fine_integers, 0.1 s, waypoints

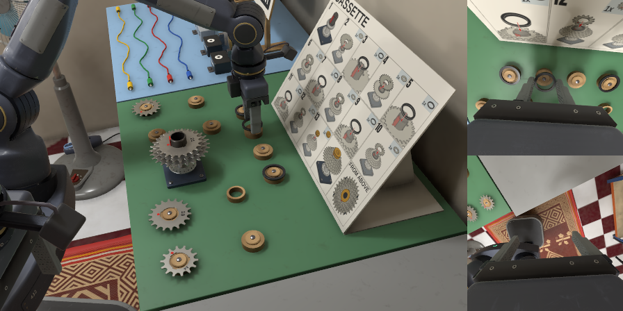R 373 -297 246, 0 0 -100, 0 -100 0, 110. L 543 313 38, 1 0 -100, 34 -94 0, 45. Base. Camera 634 -540 665, -12 76 -64, 99 10 -7
37279,-29674,24584,-31415,-2,37,11000,54337,31318,3803,-30926,-5459,-88,4469,0,0,0

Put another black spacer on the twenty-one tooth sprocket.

37243,-29738,24572,-31413,-2,17,11000,48894,25716,8803,-30938,-5459,3,3479,-6,-11,-3
